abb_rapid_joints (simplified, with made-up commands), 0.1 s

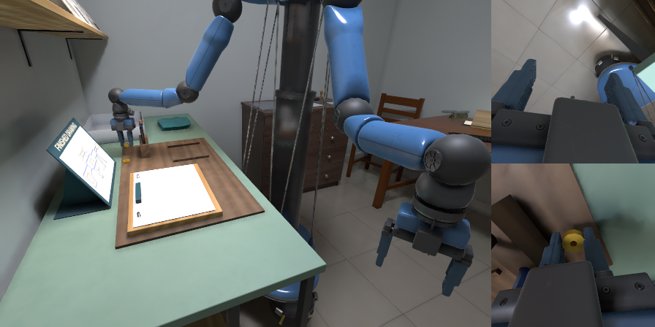R joints 56 24 68 0 -92 -100, 357 -632 65, 0 -1 -100, 69 -72 0, 29. L joints 41 26 73 0 -99 -41, 467 553 115, 0 0 -100, 0 -100 0, 94. Torso joints 729. Base. Camera 922 507 481, -73 -54 -41, -60 80 1
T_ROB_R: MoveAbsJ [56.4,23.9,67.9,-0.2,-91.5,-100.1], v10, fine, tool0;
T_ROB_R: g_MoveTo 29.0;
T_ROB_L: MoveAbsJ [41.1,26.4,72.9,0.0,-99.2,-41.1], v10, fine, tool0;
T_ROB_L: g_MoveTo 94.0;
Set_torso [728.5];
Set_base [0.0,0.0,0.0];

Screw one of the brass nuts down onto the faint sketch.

T_ROB_R: MoveAbsJ [51.0,19.5,76.7,0.0,-96.3,-95.0], v400, fine, tool0;
T_ROB_R: g_MoveTo 0.0;
T_ROB_L: MoveAbsJ [41.1,26.3,72.9,0.0,-99.3,-41.1], v10, fine, tool0;
Set_base [0.2,0.1,0.0];
